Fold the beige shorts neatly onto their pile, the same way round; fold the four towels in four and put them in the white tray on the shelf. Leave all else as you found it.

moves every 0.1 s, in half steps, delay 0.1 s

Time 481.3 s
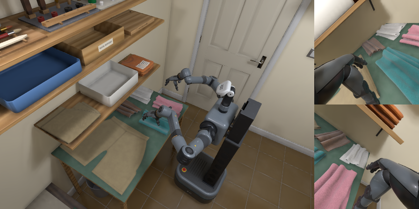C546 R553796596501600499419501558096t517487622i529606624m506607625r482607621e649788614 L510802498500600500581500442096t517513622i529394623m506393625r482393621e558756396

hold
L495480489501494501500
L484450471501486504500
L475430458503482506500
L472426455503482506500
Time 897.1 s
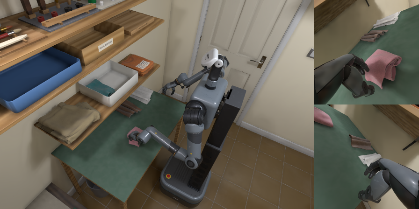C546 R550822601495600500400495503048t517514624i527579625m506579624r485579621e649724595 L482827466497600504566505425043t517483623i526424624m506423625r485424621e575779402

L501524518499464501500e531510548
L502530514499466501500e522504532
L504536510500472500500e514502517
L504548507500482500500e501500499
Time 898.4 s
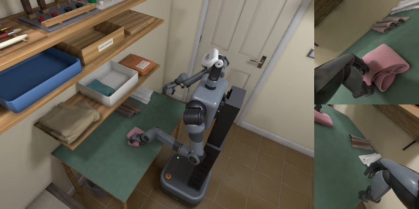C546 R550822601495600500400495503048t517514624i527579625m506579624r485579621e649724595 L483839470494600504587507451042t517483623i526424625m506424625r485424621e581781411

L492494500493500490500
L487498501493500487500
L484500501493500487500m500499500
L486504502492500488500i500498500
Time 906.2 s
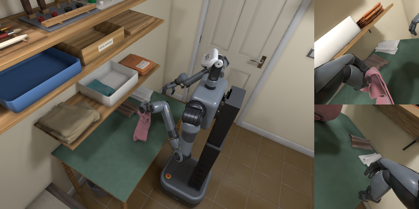C546 R550822601495600500400495503048t517514624i527579625m506579624r485579621e649724595 L497783504490599513559516421003t519459623i525436624m506444627r487446621e560784415

hold
hold
hold
L500498500
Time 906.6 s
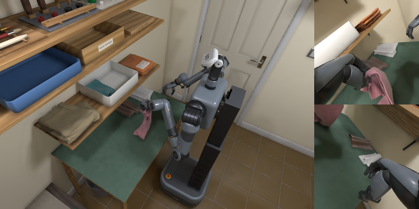C546 R550822601495600500400495503048t517514624i527579625m506579624r485579621e649724595 L498781506491599514557517420003t519459623i525436624m506443627r487446621e557785417

hold
hold
hold
hold
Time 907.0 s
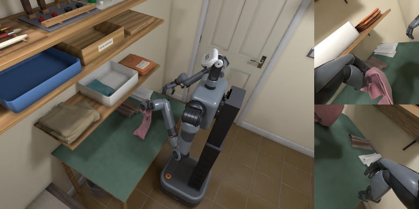C546 R550822601495600500400495503048t517514624i527579625m506579624r485579621e649724595 L498781506491599514557517420003t519459623i525436624m506443627r487446621e557785417

hold
hold
hold
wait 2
L510484526501506501500
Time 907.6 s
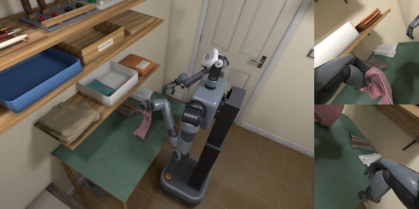C546 R550822601495600500400495503048t517514624i527579625m506579624r485579621e649724595 L498781506491599514557517420003t519459623i525436624m506443627r487446621e557785417

L520466550503510503500
L522456559504512504500
L522454556506512503500
L521452552506512503500m500516492
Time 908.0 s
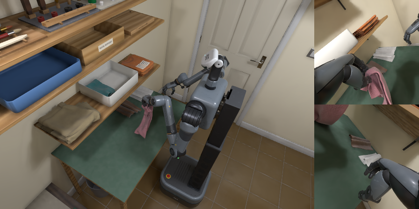C546 R550822601495600500400495503048t517514624i527579625m506579624r485579621e649724595 L501775515490598517552520417003t519459623i525435624m506443627r487446621e552785424

L518448546506512503500r500501500e442488535
L516446540504512502500e438484533
L512446533504512502500e451484538
L510442531508510503500e455484534
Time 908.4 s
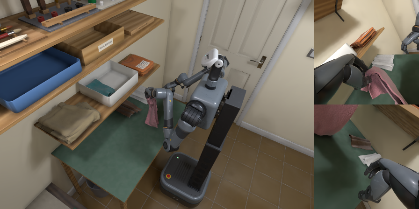C546 R550822601495600500400495503048t517514624i527579625m506579624r485579621e649724595 L505764525489597521544523413002t519458623i525435624m506444627r487447621e541783433

L509438527513508505500e451480524
L508436523513508505500e457480527
L506432521513508505500e462478533
L504430519511508503500e458474531
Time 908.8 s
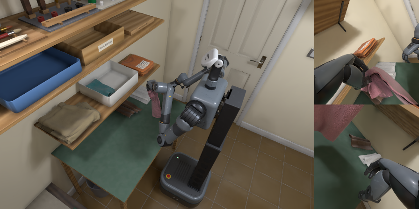C546 R550822601495600500400495503048t517514624i527579625m506579624r485579621e649724595 L507751532488595528537531412002t520458623i525435624m506444627r487447621e531779439

L502434514510508505500e453470522
L501458507e467478509
L501484501i499517494e487492501
L501498499503500500500
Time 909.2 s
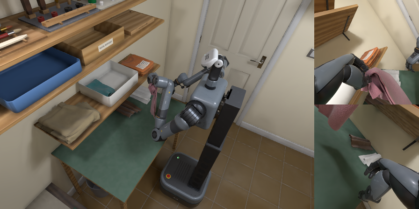C546 R550822601495600500400495503048t517514624i527579625m506579624r485579621e649724595 L508738536487593535532537413002t520458623i525435624m506444627r487447621e522774444

hold
hold
hold
hold
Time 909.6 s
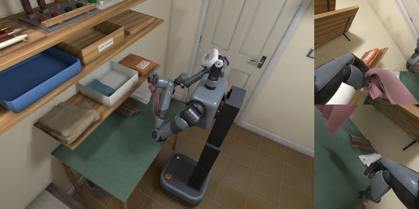C546 R550822601495600500400495503048t517514624i527579625m506579624r485579621e649724595 L508737535487592536532538413002t520458623i525435624m506444627r487447621e522774444

hold
hold
hold
hold
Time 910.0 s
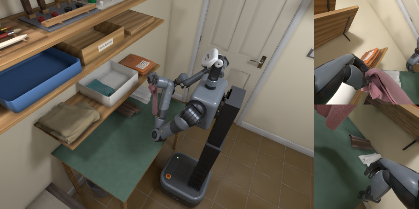C546 R550822601495600500400495503048t517514624i527579625m506579624r485579621e649724595 L508738535487592536532538413002t520458623i525435624m506444627r487447621e522774444

hold
hold
hold
L500520500494488497500
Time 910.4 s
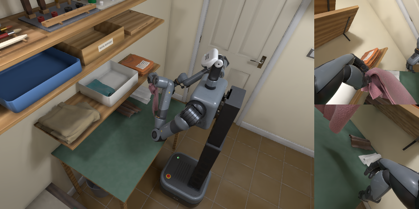C546 R550822601495600500400495503048t517514624i527579625m506579624r485579621e649724595 L508738536487592536532538413002t520458623i525435624m506444627r487447621e522774444

L501540501489476494500
L503550503488472493500
L504550502488472493500
L503550500488474493500
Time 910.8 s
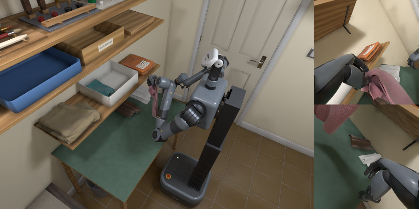C546 R550822601495600500400495503048t517514624i527579625m506579624r485579621e649724595 L508745535486595528545531416002t519458623i525435624m506443627r487447621e524775444

L502552496489476494500
L498556489490480495500
L494556481492484494500
L490558474493486493500
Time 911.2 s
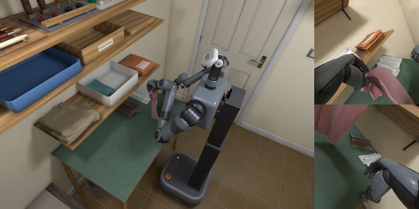C546 R550822601495600500400495503048t517514624i527579625m506579624r485579621e649724595 L508756534486597517561522424002t519458623i525435624m506443627r487447621e527777442

L487558466493486493500
L484558460493486493500
L483558458492486494500t503470484
L483556461493488496500
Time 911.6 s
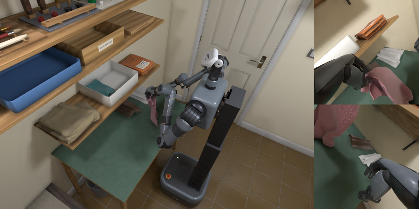C546 R550822601495600500400495503048t517514624i527579625m506579624r485579621e649724595 L506769527490599511570515430003t518459623i525436624m506443627r487447621e532780433

L483554461495488494500
L483554461496488496500
L483552461497490497500
L482550460497492497500m500517492
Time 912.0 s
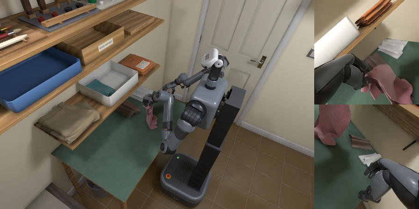C546 R550822601495600500400495503048t517514624i527579625m506579624r485579621e649724595 L502781518493600506576509436003t518459623i525436624m506443627r487447621e538781423

L483550458497492497500
L483550458499492499500
L482548457499492499500
L479548457499492499500
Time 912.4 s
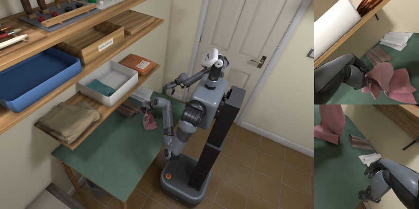C546 R550822601495600500400495503048t517514624i527579625m506579624r485579621e649724595 L498792509494600504580507440003t518459623i525436624m506443627r487447621e544781413

L479548457497492497500e518490458
L480548458497492497500e517488460
L479548457499492499500e521488461
L479548457500494500500
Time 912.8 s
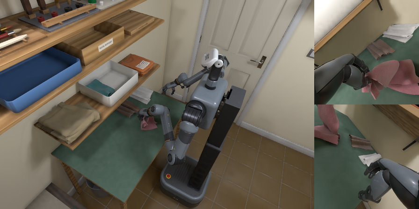C546 R550822601495600500400495503048t517514624i527579625m506579624r485579621e649724595 L494803500496600502583505445003t517459623i525436624m506443627r487447621e548779404

L480548455500496500500
L480546455499496499500
L477546455499494499500
L476546457500494500500
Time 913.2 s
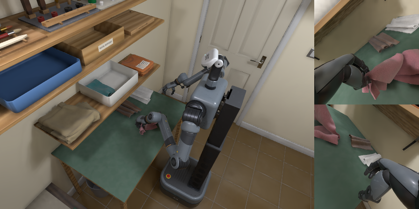C546 R550822601495600500400495503048t517514624i527579625m506579624r485579621e649724595 L490813490496600502585504448003t517459623i525436624m506443627r487447621e553776397

L475544455500494500500
L476544454499496499500
L476542454499498496500
L475542455
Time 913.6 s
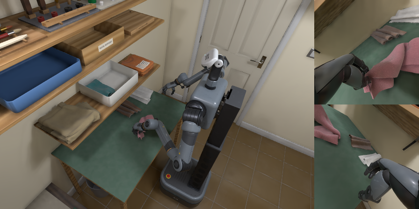C546 R550822601495600500400495503048t517514624i527579625m506579624r485579621e649724595 L485823480497600501587503451003t517459623i525436624m506443627r487447621e556774392

L473542454499500499500
L472542452497500497500
L475538455
L483522473
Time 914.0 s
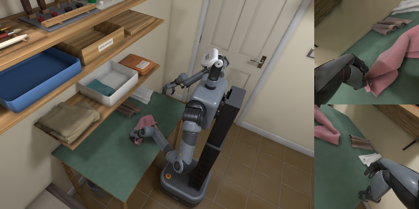C546 R550822601495600500400495503048t517514624i527579625m506579624r485579621e649724595 L479832470499600500587500451003t517459623i525436624m506443627r487447621e555771388

hold
hold
hold
hold
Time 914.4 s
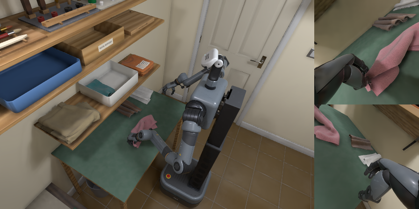C546 R550822601495600500400495503048t517514624i527579625m506579624r485579621e649724595 L477835467500600500587500451003t517459623i525436624m506443627r487447621e555770387

Lm500517492
L499502499t502482491i499509497m500508495r499494500
Lt500506500i500496500m500491498r499486501
L499502499t499524501i501487501m500483499r498481500
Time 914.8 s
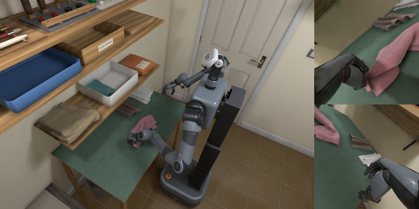C546 R550822601495600500400495503048t517514624i527579625m506579624r485579621e649724595 L477835466500600500587500451004t517459623i525436624m506443627r487445621e555770387

Lt499527501i501485501m500478499r498480500
L499500499t500524500m500485499r499487499
L499500499t500510500i500496500m500493499
L499502499t500502500
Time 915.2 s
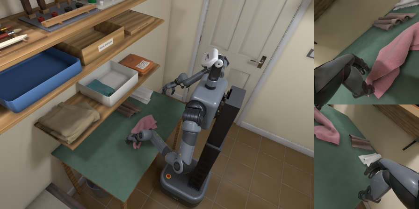C546 R550822601495600500400495503048t517514624i527579625m506579624r485579621e649724595 L477835466500600500587500451047t517485624i526422625m506422625r485423621e555770387

L500502497t500498500m500501500r500499500
L500502497
L499502499500502497500
L499502499
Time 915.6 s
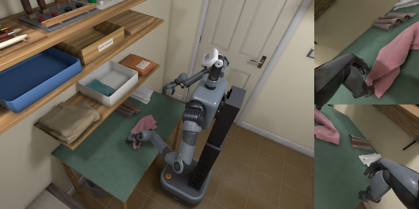C546 R550822601495600500400495503048t517514624i527579625m506579624r485579621e649724595 L477836466500600500587500451047t517485624i526422625m506422625r485422621e555770387

L499500499500500500500
hold
hold
hold
hold
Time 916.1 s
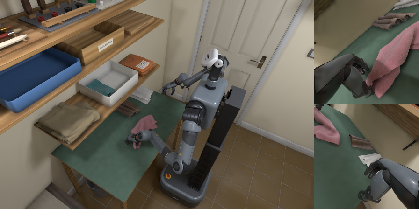C546 R550822601495600500400495503048t517514624i527579625m506579624r485579621e649724595 L476836466500600500587500451046t517485623i526422625m506422625r485422621e554770387

R487500471500506500500 L500492500
R475502444500514500500 L500484497
R470500432500518500500 L499480496
R470500432501518501500 L497480494e491488487
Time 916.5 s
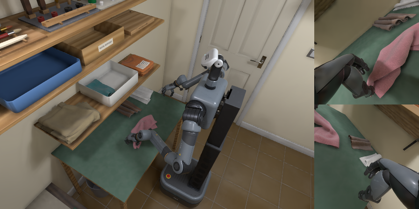C546 R546822593495600500401495509048t517514624i527579625m506579624r485579621e651731592 L476834465500600500587500451046t517485623i526422625m506422625r485422621e554769386

R468500434501518501500 L496480493
R470502435500518500500 L495482491
R468502434499518501500 L493484490
R468504434499518501500 L493484490
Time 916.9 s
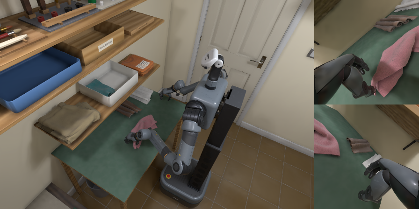C546 R540822579495600501403495523048t517514624i527579625m506579624r485579621e652748585 L475830464500600500587500451046t517485623i526422625m506422625r485422621e553767384

R470504435500516500500 L495484489501500501500
R471504434500514500500 L493486487
R468506434500514500500e467556459 L493486484501500501500
R468508434500514500500e462554459 L494488481501500501500
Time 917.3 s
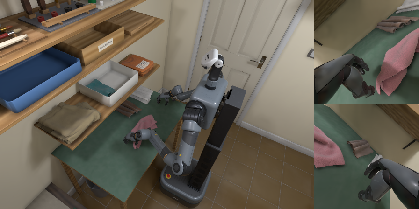C546 R533823565495600501406495534048t517514624i527579625m506579624r485579621e647763575 L474826461499600501587501451046t517485623i526422625m506422625r485422621e553764381

R470508435500514500500e460552455 L491488478
R471510434500514500500e461548452 L490488474500500503500
R470510432501514501500e459542451 L491490473
R474512440500514500500 L490492474501500501500
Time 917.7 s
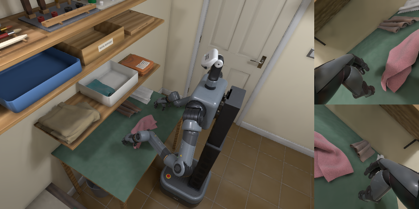C546 R527825551495600502411495544048t517514624i527579625m506579624r485579621e639774565 L472824456498600501587502451046t517485623i526422625m506422625r485422621e553761378

R483506464 L493494484501500501500
R493502487500502500500
hold
hold
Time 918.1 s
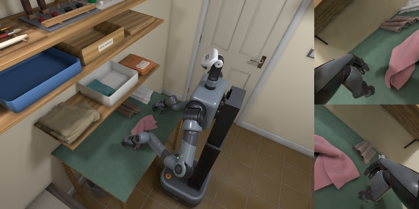C546 R523826544495600503413495549048t517514624i527579625m506579624r485579621e633779559 L471823453497600502587503451046t517485623i526422625m506422625r485422621e554759376

L500500500
hold
R496504490500506500500
R488508476500514500500
